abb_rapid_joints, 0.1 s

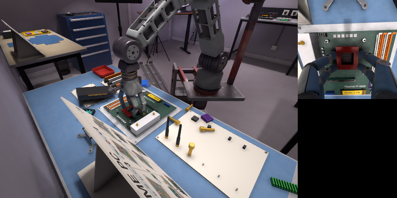R joints 52 28 97 0 54 84, 667 -445 34, 1 0 -100, -72 -69 -1, 51, tips 19 -33 147, 18 34 147, -18 33 146, -18 -34 147. Torso joints 260. Base. Camera 1159 -365 439, -81 -1 -59, -1 100 -1
MoveAbsJ [52.1,28.1,97.3,0.4,54.4,83.8], vmax, fine, tool0;
g_MoveTo 50.9;
Set_thumb [18.5,-33.2,146.6];
Set_index [18.4,33.7,146.6];
Set_middle [-18.4,33.3,146.4];
Set_ring [-18.4,-33.8,146.6];
Set_torso [260.1];
Set_base [0.0,0.0,0.0];

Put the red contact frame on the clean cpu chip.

MoveAbsJ [52.3,28.1,97.7,1.6,53.8,82.4], vmax, fine, tool0;
g_MoveTo 36.1;
Set_thumb [18.5,-22.4,144.2];
Set_index [18.4,19.5,143.4];
Set_middle [-18.4,18.9,143.6];
Set_ring [-18.4,-19.9,143.9];
Set_base [0.2,-0.1,0.0];
